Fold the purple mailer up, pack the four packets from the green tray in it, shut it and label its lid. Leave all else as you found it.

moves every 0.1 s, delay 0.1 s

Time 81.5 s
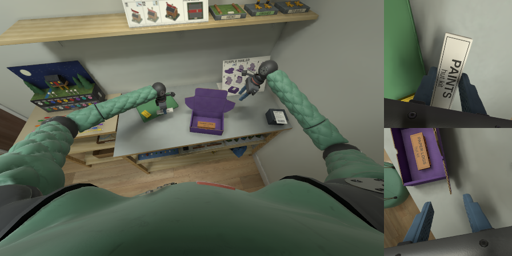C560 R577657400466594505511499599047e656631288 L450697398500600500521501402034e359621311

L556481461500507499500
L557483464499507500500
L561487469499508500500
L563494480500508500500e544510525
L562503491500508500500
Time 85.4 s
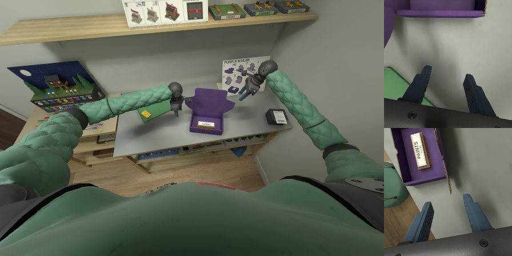C560 R577657400466594505511499599047e656631288 L471688389500600500466500406051e365617320

L442511519500507500500
L441511520500507500500
L440512520500507500500e483489492
L442511519500507500500
L440511520501507500500
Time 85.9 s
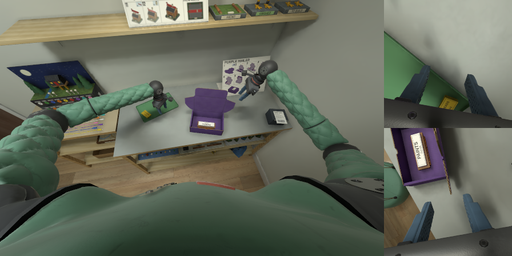C560 R577657400466594505511499599047e656631288 L441695399501600500454500411055e352611312

L442510519501507500503
L442511519500507501500
L441511520500507500505
L440511520501508500500e497494500
L446509518501507500500e500496502
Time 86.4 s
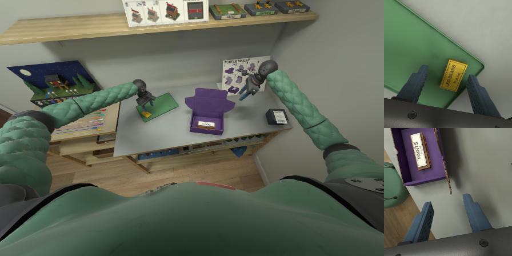C560 R577657400466594505511499599047e656631288 L410701409501600499443500418060e345606307

L466505511
L488502503
hold
hold
hold
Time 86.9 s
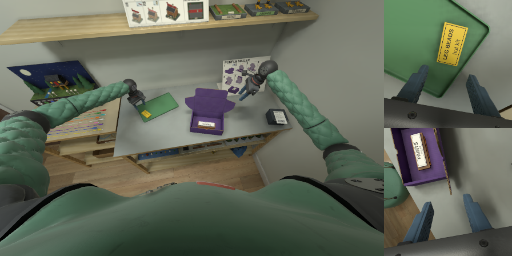C560 R577657400466594505511499599047e657631288 L395705414501600500438501422060e344605306

hold
L501498499
L502498499500501500500
hold
hold
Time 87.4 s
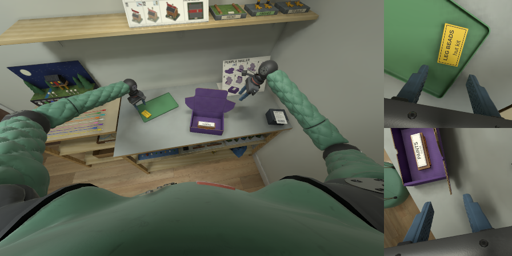C560 R577657400466594505511499599047e656631288 L396704414501600500437500422060e344605306

hold
L507510493
L514522487
L516528485500499501500
L512526489
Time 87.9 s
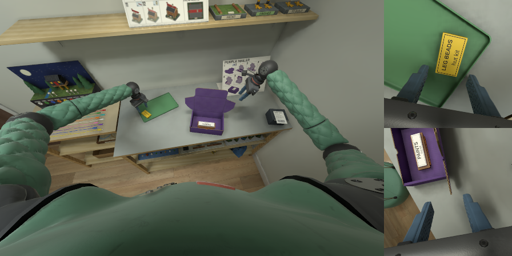C560 R577657400466594505511499599047e656631288 L399710412501600500437500422060e345607306

L507522493
L502518497
L500515499
L500514499
L499507499
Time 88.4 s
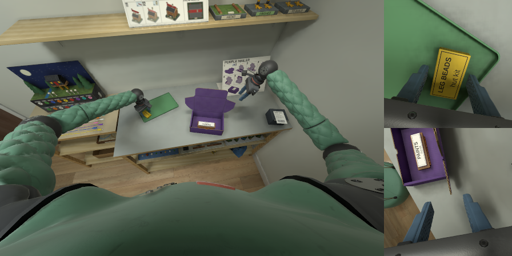C560 R577657400466594505511499599047e656631288 L402721409500600500438500422060e348613306

hold
L500498499
L500499499500500500481
L500499499
hold
hold
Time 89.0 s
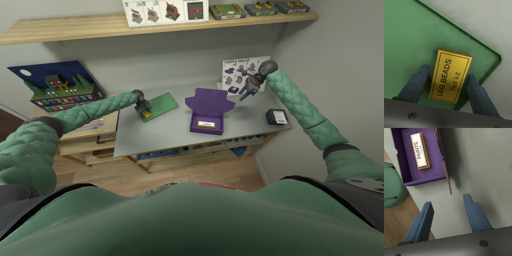C560 R577657400466594505511499599047e656631288 L402723410500600500438500422049e349614306

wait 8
L499498499
hold
hold
hold
L503484498
L509470495e497490505
